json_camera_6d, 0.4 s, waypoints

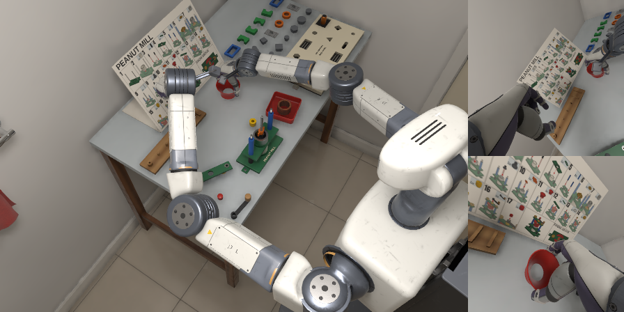R -19 -259 1556, 2 52 85, -62 -66 42, 78, tips 15 1 125, 24 96 125, 6 92 126, -10 41 57, -21 40 52. L -161 -161 1240, 2 53 85, 44 76 -48, 15, tips 15 -25 125, 15 -68 125, 6 -43 74, -10 -40 66, -21 -40 59. Base. Camera 1268, -2 -53 -85
{"right": {"position": [-0.019, -0.259, 1.556], "rotation": [-0.781, 0.543, -0.310, -0.624, -0.658, 0.421], "gripper": 0.078, "thumb": [0.015, 0.001, 0.125], "index": [0.024, 0.096, 0.125], "middle": [0.006, 0.092, 0.126], "ring": [-0.010, 0.041, 0.057], "little": [-0.021, 0.040, 0.052]}, "left": {"position": [-0.161, -0.161, 1.240], "rotation": [0.897, -0.383, 0.221, 0.442, 0.758, -0.479], "gripper": 0.015, "thumb": [0.015, -0.025, 0.125], "index": [0.015, -0.068, 0.125], "middle": [0.006, -0.043, 0.074], "ring": [-0.010, -0.040, 0.066], "little": [-0.021, -0.040, 0.059]}, "base": [0.000, 0.000, 0.000]}

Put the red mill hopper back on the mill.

{"right": {"position": [0.004, -0.251, 1.467], "rotation": [-0.723, 0.596, -0.348, -0.690, -0.605, 0.397], "gripper": 0.062, "thumb": [0.017, 0.014, 0.125], "index": [0.023, 0.086, 0.126], "middle": [0.006, 0.089, 0.126], "ring": [-0.011, 0.043, 0.055], "little": [-0.022, 0.042, 0.050]}, "left": {"position": [-0.162, -0.161, 1.239], "rotation": [0.897, -0.383, 0.222, 0.442, 0.758, -0.479], "gripper": 0.016, "thumb": [0.015, -0.026, 0.125], "index": [0.015, -0.069, 0.125], "middle": [0.006, -0.044, 0.074], "ring": [-0.010, -0.040, 0.066], "little": [-0.021, -0.040, 0.059]}, "base": [0.000, 0.000, 0.000]}
